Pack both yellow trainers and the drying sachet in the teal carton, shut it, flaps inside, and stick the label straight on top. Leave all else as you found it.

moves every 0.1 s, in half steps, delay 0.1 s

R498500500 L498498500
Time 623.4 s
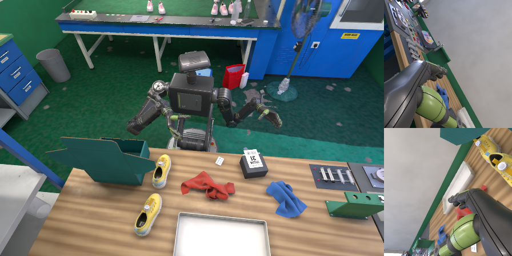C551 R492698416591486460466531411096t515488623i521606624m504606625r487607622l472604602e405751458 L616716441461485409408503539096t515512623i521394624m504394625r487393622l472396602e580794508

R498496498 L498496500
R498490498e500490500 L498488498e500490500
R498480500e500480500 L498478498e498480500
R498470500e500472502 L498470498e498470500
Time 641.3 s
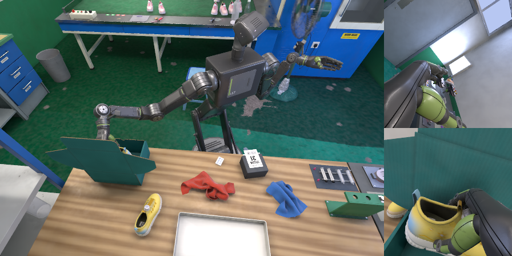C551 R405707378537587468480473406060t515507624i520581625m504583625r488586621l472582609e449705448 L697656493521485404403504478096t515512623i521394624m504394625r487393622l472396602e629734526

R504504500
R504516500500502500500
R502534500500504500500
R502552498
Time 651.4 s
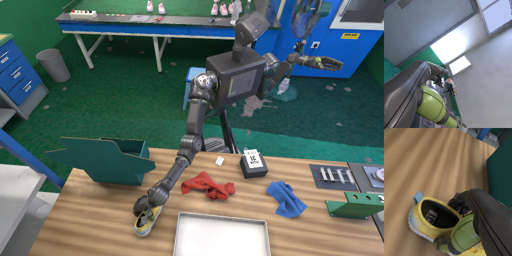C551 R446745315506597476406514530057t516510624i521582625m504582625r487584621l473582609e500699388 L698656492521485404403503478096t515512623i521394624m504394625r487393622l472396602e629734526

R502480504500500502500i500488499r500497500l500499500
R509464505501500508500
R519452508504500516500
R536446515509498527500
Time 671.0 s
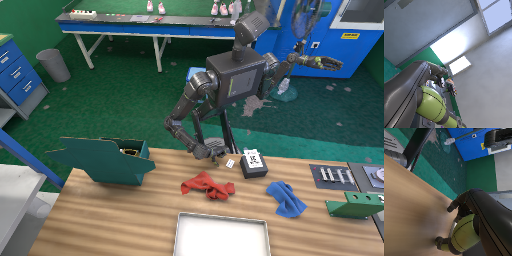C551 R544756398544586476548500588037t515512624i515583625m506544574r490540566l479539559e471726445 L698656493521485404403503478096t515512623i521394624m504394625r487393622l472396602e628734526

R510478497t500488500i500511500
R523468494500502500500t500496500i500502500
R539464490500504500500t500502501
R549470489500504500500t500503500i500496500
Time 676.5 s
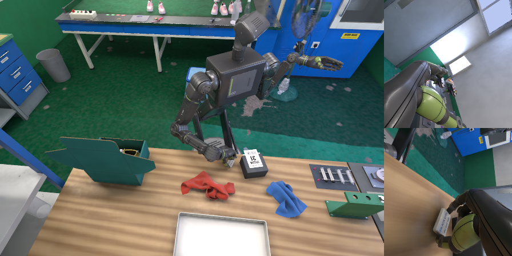C551 R559753394543586475551499586029t514516624i516576625m506544564r490541557l478541552e482730437 L698656492521485404403503478096t515512623i521394624m504394625r487393622l472396602e628734526

R488438497500510498500e497498492
R478434496500518498500t502511498i501488498r500501499e486494499
R455438496502528500500e472490517
R435444494500536500500e461486534
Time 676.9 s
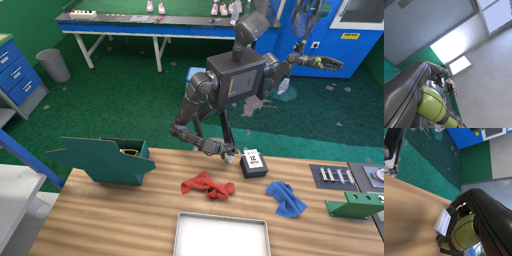C551 R555740394541586470560499580029t515517624i516576625m506545563r490542556l478542551e480729436 L698656492521485404403503478096t515512623i521394624m504394625r487393622l472396602e629734526

R417456492500540500500e455486549
R404464489500540500500e456486559
R398470488500540500500e462486564
R396474486500540500500e470486563
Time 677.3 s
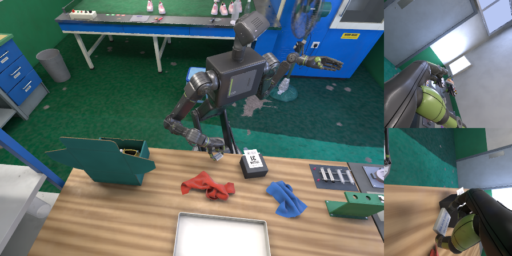C551 R535731391531586459581499559029t515517624i516576625m506545563r490542556l478542551e471726446 L698656493521485404403503478096t515512623i521394624m504394625r487393622l472396602e628734526

R394476484500540500500e478490560
R392476485500540500500e485490552
R394478486500540500500e490492543
R394476484500540502500e491492535
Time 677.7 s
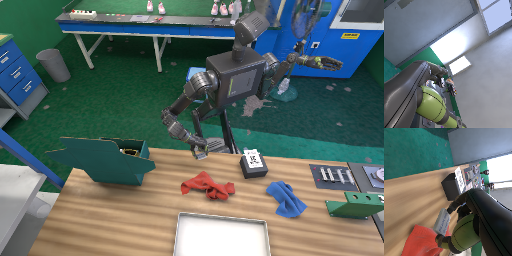C551 R512725388518586452595498532029t515517624i516576625m506545562r490542556l478542551e466723458 L698656493521484404403503478096t515512623i521394624m504394625r487393622l472396602e628734526

R396476484500540502500
R396476482500540500500
R394474482500540500500
R394472482500540502500
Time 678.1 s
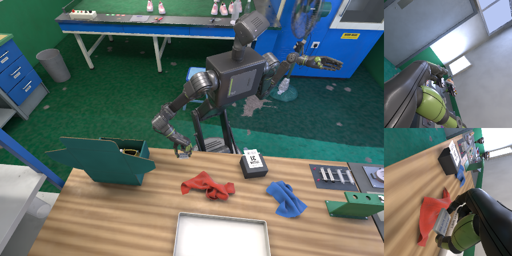C551 R488720385503586449600498503029t515517624i516576625m506545562r490542556l478542551e464721464 L697656493521485404403504478096t515512623i521394624m504394625r487393622l472396602e628734526

R396474484500540502500
R396474484502538502500
R396474482502538502500
R396476482500540502500
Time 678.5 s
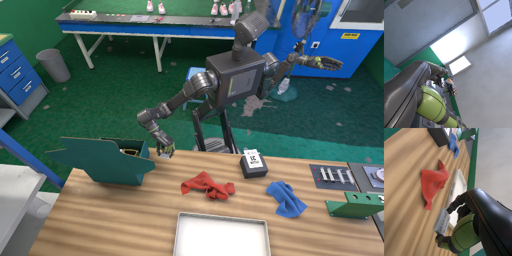C551 R464714382488586451596498474029t515517624i516576625m506545562r490542556l478542551e460718464 L697656493521484404403504478096t515512623i521394624m504394625r487393622l472396602e628734526

R396478482500540502500
R396482484500538502500
R398488484500538502500
R402494484502538502500
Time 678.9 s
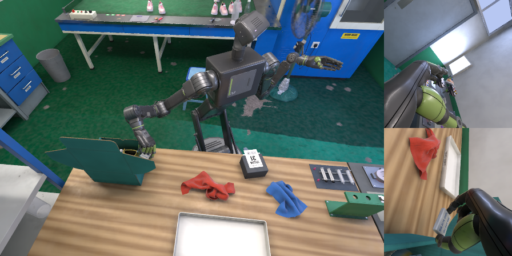C551 R441710379474587457585499447029t515517624i516576625m506545562r490542556l478542551e455713462 L697656493521485404403504478096t515512623i521394624m504394625r487393622l472396602e628734526

R410504485502536502500
R416514484500534502500
R430518487500528502500
R447520489500522502500
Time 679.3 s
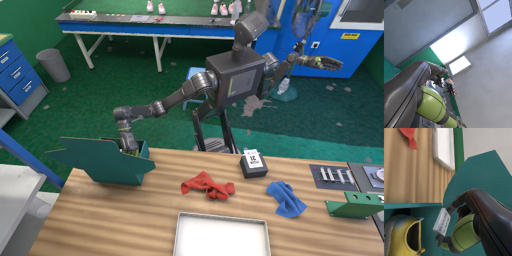C551 R420712376464587466568499427029t515517624i516576625m506545562r490542556l478542551e452710459 L697656493521485404403504478096t515512623i521394624m504394625r487393622l472396602e628734526

R465516491500514502500
R480510496500510502500
hold
R502500498
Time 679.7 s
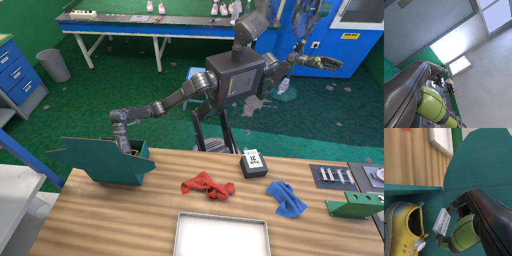C551 R413715375460587470560500420029t515517624i516576625m506545562r490542556l478542551e452709458 L697656492521485404403504478096t515512623i521394624m504394625r487393622l472396602e628734526

R504498498
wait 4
R504498500t500511499r500501500
hold
hold
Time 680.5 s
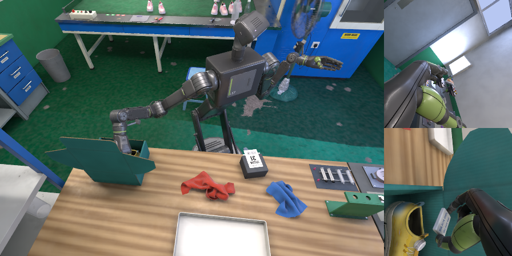C551 R413715375460587470560500420029t515516624i516576625m506545562r490543556l478542551e452709458 L697656493521485404403504478096t515512623i521394624m504394625r487393622l472396602e628734526

hold
R504506500
R504518500
R504536500
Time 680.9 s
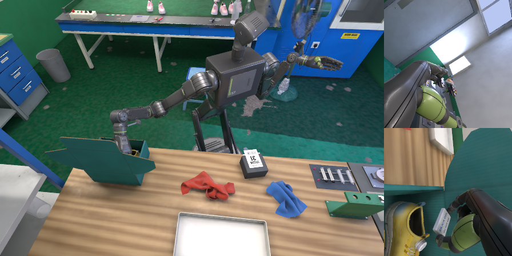C551 R413717375460587470560500420029t515516624i516576625m506545562r490543556l478542551e452710458 L697656493521485404403504478096t515512623i521394624m504394625r487393622l472396602e628734526

R504548502
R504554502
R504552502
R504542500
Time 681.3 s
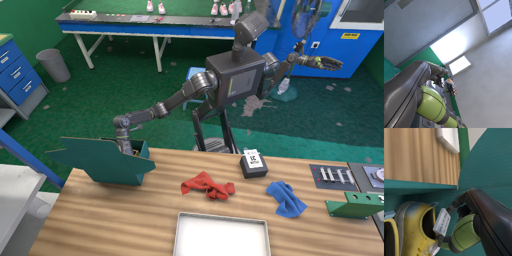C551 R414727376460587470560500420029t515516624i516576625m506545562r490543556l478542551e456714460 L697656493521485404403504478096t515512623i521394624m504394625r487393622l472396602e628734526

R502530500e514514499
R502516500
R502510500
hold
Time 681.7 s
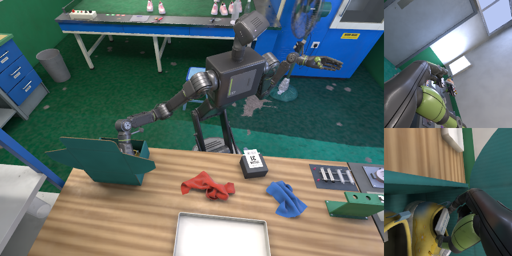C551 R414733376460587470560500420029t515516624i516576625m506545562r490543556l478542551e459717461 L697656493521485404403504478096t515512623i521394624m504394625r487393622l472396602e628734526

hold
hold
Rt500506500i500494500
Rt499500500i500500501
Rt500498500i500502500
